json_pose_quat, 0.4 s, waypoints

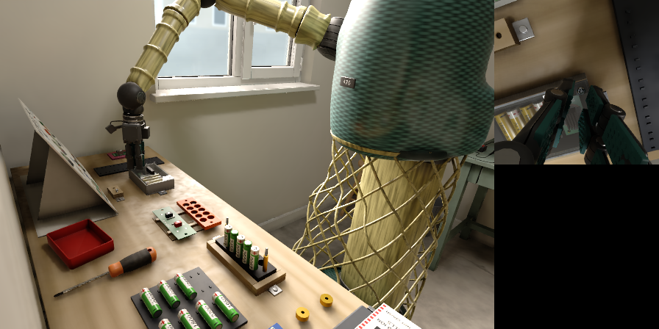R 778 -331 59, 1 0 -100, -35 -94 0, 18. Base. Camera 872 729 484, -41 -83 -38, -91 42 6
{"arm": {"position": [0.778, -0.331, 0.059], "rotation": [0.001, 0.984, -0.179, 0.007], "gripper": 0.018}, "base": [0.000, 0.000, 0.000]}

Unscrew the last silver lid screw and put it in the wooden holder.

{"arm": {"position": [0.787, -0.324, 0.059], "rotation": [-0.002, 0.814, -0.581, 0.006]}}
